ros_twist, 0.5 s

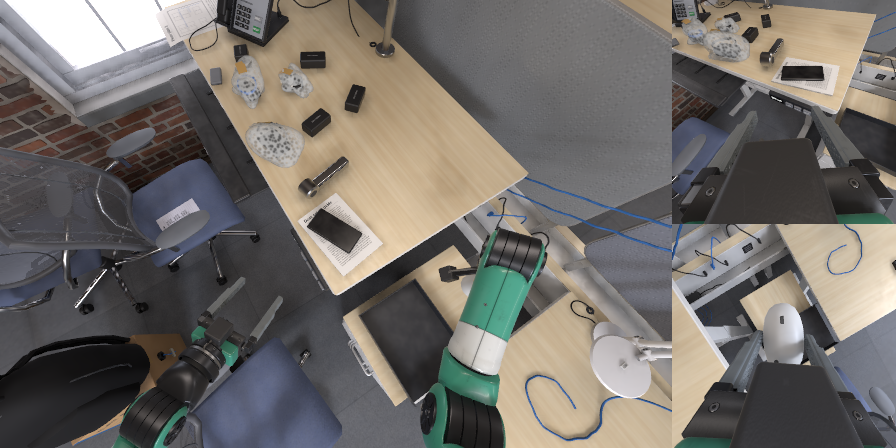R 470 -232 1167, 13 -33 -93, -93 -36 0, 61. L 244 200 1178, 84 0 -54, 0 -100 0, 80. Base. Camera 250 24 1754, 33 16 -93, 43 -90 0

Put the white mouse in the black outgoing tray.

right_twist: {linear: {x: 0.000, y: 0.000, z: -0.105}, angular: {x: 0.00, y: 0.00, z: 0.00}}
right_gripper: {position: 0.052}
left_twist: {linear: {x: 0.000, y: 0.000, z: -0.102}, angular: {x: 0.00, y: 0.00, z: 0.00}}
left_gripper: {position: 0.080}
cmd_vel: {linear: {x: 0.000, y: 0.000}, angular: {z: 0.000}}
